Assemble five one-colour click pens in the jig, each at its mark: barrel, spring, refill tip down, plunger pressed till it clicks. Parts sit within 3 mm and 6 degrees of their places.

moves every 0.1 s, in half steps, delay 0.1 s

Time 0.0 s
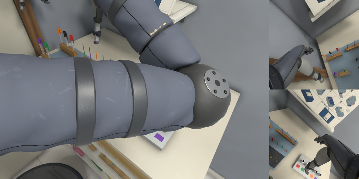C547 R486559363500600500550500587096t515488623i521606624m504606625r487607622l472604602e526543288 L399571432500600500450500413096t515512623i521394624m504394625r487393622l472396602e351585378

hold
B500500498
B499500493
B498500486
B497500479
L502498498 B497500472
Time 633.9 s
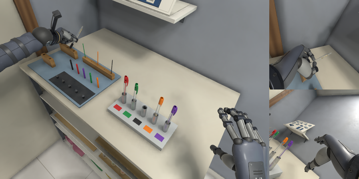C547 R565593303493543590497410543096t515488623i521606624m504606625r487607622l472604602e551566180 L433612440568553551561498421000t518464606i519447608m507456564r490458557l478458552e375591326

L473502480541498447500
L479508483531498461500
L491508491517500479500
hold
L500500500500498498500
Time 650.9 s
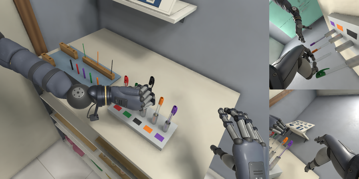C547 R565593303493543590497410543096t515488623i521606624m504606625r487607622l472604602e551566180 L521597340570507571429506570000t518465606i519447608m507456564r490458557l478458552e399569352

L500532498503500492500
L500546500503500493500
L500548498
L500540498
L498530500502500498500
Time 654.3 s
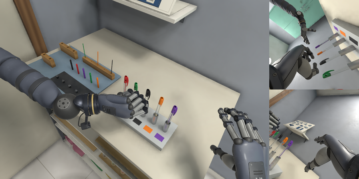C547 R565594303493543590497410543096t515488623i521606624m504606625r487607622l472604602e551566180 L514594333571500571429508570007t518469606i518437608m506456574r490460566l479461560e393574349

L498464498e501484510
L498482500
hold
hold
hold
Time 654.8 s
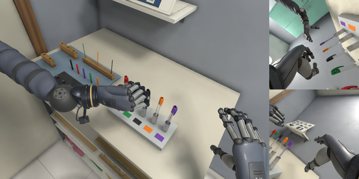C547 R565594303493543590497410543096t515488623i521606624m504606625r487607622l472604602e551566180 L514587333571500571429508570007t518469606i518437608m506456574r490460566l479461560e393570351

L491502509500498500500t500498500i500501500
L479504521498496500500t500496499i500504499m500500498r500500498l500500498
L463504540496494503500t500499500i500501500m500500501r501500500l500501500
L452506558495490505500r500500501
L440510572493488505500t500502501r500500501l500500501e438468507
L432512577491488505500e432464504
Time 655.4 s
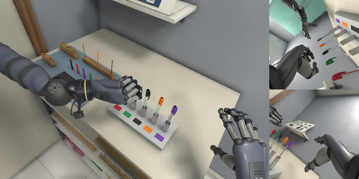C547 R565594303493543590497410543096t515488623i521606624m504606625r487607622l472604602e551566180 L505589343566504575425508566005t518467606i518438608m506457574r490460566l479461560e381566352

L431510579493488505500e431464498
L431510579493486505500e435464495
L431514579493486505500e440464493
L431514581491486507500
L431514581491486507500
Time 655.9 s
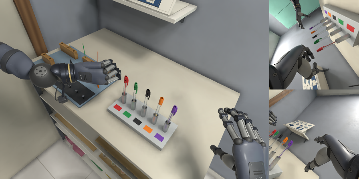C547 R565593303493543590497410543096t515488623i521606624m504606625r487607622l472604602e551566180 L486592365557513581418509556006t518468607i518438608m506456574r490460566l478461560e364556351

L431516579493486505500
L433516579493486505500
L433516579491486507500
L431514581491486507500e471468492
L431516581493486505500e475470494
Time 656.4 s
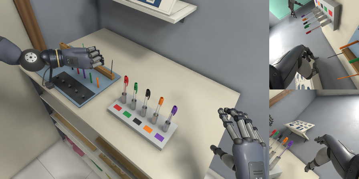C547 R565593303493543590497410543096t515488623i521606624m504606625r487607622l472604602e551566180 L470596384546522586411508546006t518468607i518438608m506456574r490460566l478461560e355550348

L431516581493486505500
L433518579491486507500
L431516579491486507500
L431514579493486507500
L431516581493486505500
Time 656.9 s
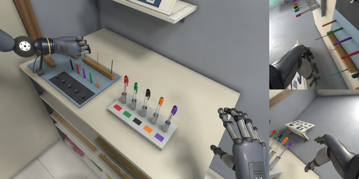C547 R565593303493543590497410543096t515488623i521606624m504606625r487607622l472604602e551566180 L449601408532532589405505532006t518468607i518438608m506456574r490460566l478461560e348543346

L433516581493486505500
L431516581491486507500
L435518578491488505500
L445534563493490505500
L460548546494492503500
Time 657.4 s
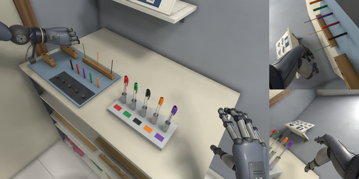C547 R565593303493543590497410543096t515488623i521606624m504606625r487607622l472604602e551566180 L432606428521539590402502522006t518468607i518438608m506456574r490460566l478461560e349542347

L476546530496494503500
L485534518
L493518507
L498504502500498500500
hold
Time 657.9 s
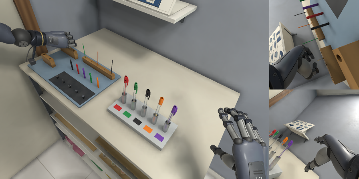C547 R565594303493543590497410543096t515488623i521606624m504606625r487607622l472604602e551566180 L425616436516542589402501517006t518468607i518438608m506456574r490460566l478461560e354545349

hold
L500510500
L500520500500500502500
L500526498
L500522500
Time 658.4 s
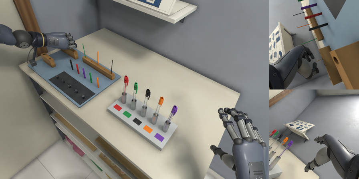C547 R565594303493543590497410543096t515488623i521606624m504606625r487607622l472604602e551566180 L426618436515542589401500517006t518468607i518438608m506456574r490460566l478461560e355546349

hold
L500504500
hold
Lt500495500i501505500
hold
Li500505500
